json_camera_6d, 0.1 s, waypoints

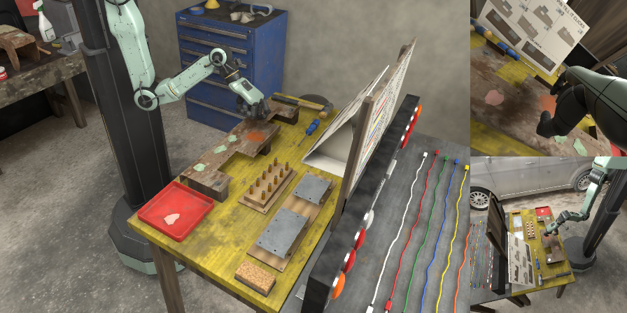R 65 -149 1312, 1 78 63, 83 34 -44, 28, tips 22 23 129, 22 89 130, 8 52 89, -14 48 80. Base. Camera 1628, -1 -78 -63
{"arm": {"position": [0.065, -0.149, 1.312], "rotation": [0.553, -0.526, 0.646, 0.833, 0.339, -0.437], "gripper": 0.028, "thumb": [0.022, 0.023, 0.129], "index": [0.022, 0.089, 0.130], "middle": [0.008, 0.052, 0.089], "ring": [-0.014, 0.048, 0.080]}, "base": [0.000, 0.000, 0.000]}

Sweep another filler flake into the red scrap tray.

{"arm": {"position": [0.082, -0.187, 1.361], "rotation": [0.551, -0.533, 0.643, 0.835, 0.342, -0.432], "gripper": 0.028, "thumb": [0.022, 0.024, 0.128], "index": [0.022, 0.089, 0.130], "middle": [0.008, 0.052, 0.090], "ring": [-0.014, 0.048, 0.079]}, "base": [0.000, 0.000, 0.001]}
